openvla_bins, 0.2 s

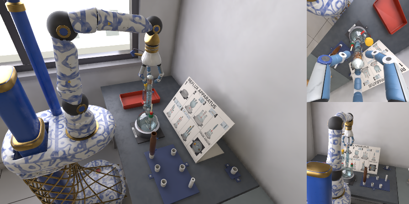R -16 -111 892, -6 76 65, 77 -38 51, 43, tips 0 -30 147, 26 15 147, -26 15 147. Camera 881, 7 -75 -65

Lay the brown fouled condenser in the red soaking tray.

129 118 119 128 128 128 90 128 125 128 131 129 128 126 129 128
